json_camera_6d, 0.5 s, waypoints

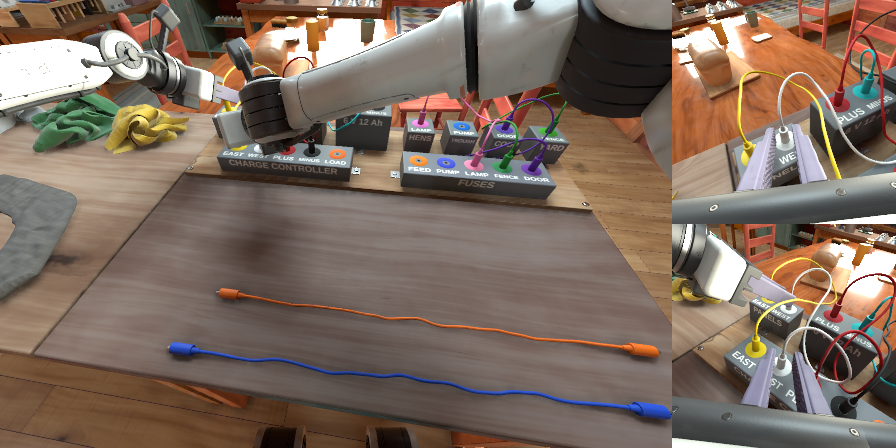R -155 -187 537, -32 -23 92, 93 -29 25, 25. L -225 -295 619, 39 -19 90, 88 35 -31, 25. Base. Head 0 49. Camera 378, 0 -66 -75
{"right": {"position": [-0.155, -0.187, 0.537], "rotation": [-0.207, -0.930, -0.302, 0.925, -0.287, 0.248], "gripper": 0.025}, "left": {"position": [-0.225, -0.295, 0.619], "rotation": [0.257, -0.915, -0.310, 0.884, 0.352, -0.307], "gripper": 0.025}, "base": [0.000, 0.000, 0.000], "head": [0.002, 0.850]}

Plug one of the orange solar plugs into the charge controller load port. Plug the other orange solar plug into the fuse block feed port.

{"right": {"position": [-0.097, -0.192, 0.454], "rotation": [-0.358, -0.910, -0.208, 0.883, -0.402, 0.241], "gripper": 0.025}, "left": {"position": [-0.229, -0.290, 0.536], "rotation": [0.408, -0.885, -0.223, 0.836, 0.461, -0.297], "gripper": 0.025}, "base": [0.000, 0.000, 0.000], "head": [0.001, 0.850]}
